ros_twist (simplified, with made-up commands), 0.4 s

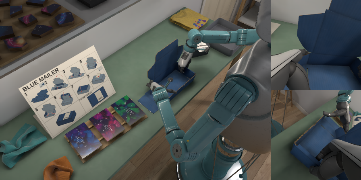R 438 -118 823, -1 -27 -96, 6 96 -27, 0, tips 16 40 122, 16 61 124, 7 45 63. L 440 74 830, -8 -81 -58, -96 -10 28, 96, tips 6 33 107, 22 -128 108, 4 -131 108. Base. Camera -34 823 1856, 43 -46 -77, -73 -69 1

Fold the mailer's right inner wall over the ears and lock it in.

right_twist: {linear: {x: 0.001, y: -0.006, z: 0.010}, angular: {x: 0.64, y: -0.02, z: 0.00}}
right_gripper: {position: 0.000}
right_thumb: {thumb_x: -0.002, thumb_y: -0.004, thumb_z: 0.002}
right_index: {index_x: -0.001, index_y: 0.007, index_z: 0.004}
right_middle: {middle_x: 0.000, middle_y: 0.000, middle_z: 0.000}
left_twist: {linear: {x: 0.021, y: 0.079, z: 0.016}, angular: {x: 0.22, y: -0.04, z: -0.24}}
left_gripper: {position: 0.096}
left_thumb: {thumb_x: 0.023, thumb_y: 0.012, thumb_z: -0.006}
left_index: {index_x: 0.000, index_y: -0.007, index_z: -0.007}
left_middle: {middle_x: 0.000, middle_y: 0.000, middle_z: 0.000}
cmd_vel: {linear: {x: 0.000, y: 0.000}, angular: {z: 0.000}}
